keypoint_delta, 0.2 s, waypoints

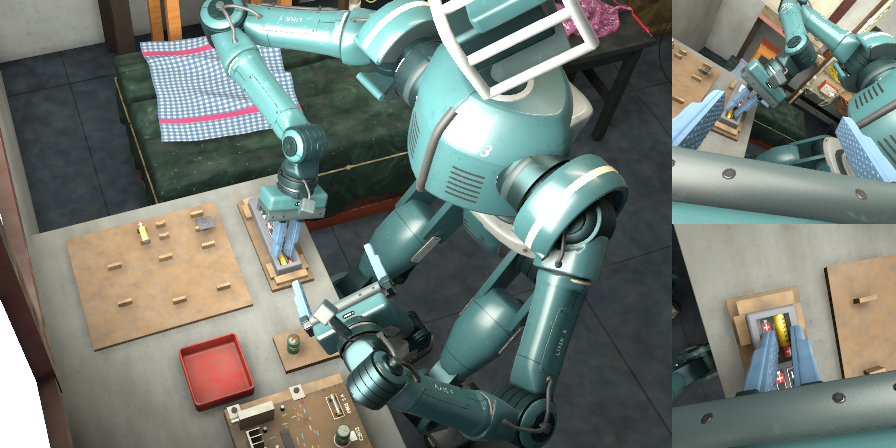R -6 1316 924, -15 90 -40, -89 -30 -35, 14. L 74 1111 742, -25 20 95, 86 -40 31, 110. Base. Camera 1358, 5 80 60, 100 -7 0

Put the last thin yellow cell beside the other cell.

R503486503498500499498500499 L500500500 B501500500
